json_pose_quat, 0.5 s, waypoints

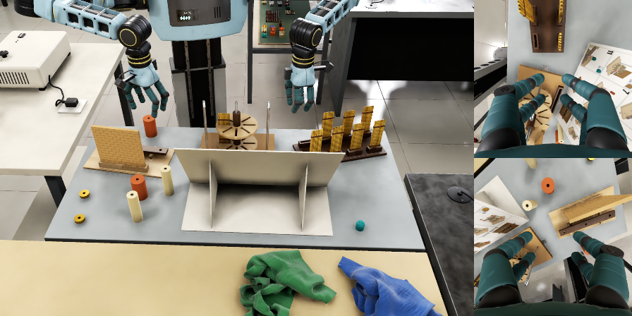R 403 -197 1062, 0 1 -100, -70 -72 0, 59, tips 19 -38 131, 19 38 131, -19 38 131, -19 -38 131. L 442 233 1028, 0 -1 -100, 100 2 0, 25, tips 19 20 131, 19 -20 131, -19 -20 131, -19 20 131. Base. Camera 1461 -152 1754, -74 15 -65, 20 98 -1
{"right": {"position": [0.403, -0.197, 1.062], "rotation": [0.002, -0.926, 0.377, 0.001], "gripper": 0.059, "thumb": [0.019, -0.038, 0.131], "index": [0.019, 0.038, 0.131], "middle": [-0.019, 0.038, 0.131], "ring": [-0.019, -0.038, 0.131]}, "left": {"position": [0.442, 0.233, 1.028], "rotation": [0.004, 0.702, 0.712, -0.005], "gripper": 0.025, "thumb": [0.019, 0.020, 0.131], "index": [0.019, -0.020, 0.131], "middle": [-0.019, -0.020, 0.131], "ring": [-0.019, 0.020, 0.131]}, "base": [0.000, 0.000, 0.000]}

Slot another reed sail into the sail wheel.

{"right": {"gripper": 0.060, "thumb": [0.019, -0.039, 0.131]}, "left": {"position": [0.458, 0.282, 0.956], "rotation": [0.001, 0.699, 0.715, 0.001], "thumb": [0.019, 0.021, 0.131], "middle": [-0.019, -0.019, 0.131]}}
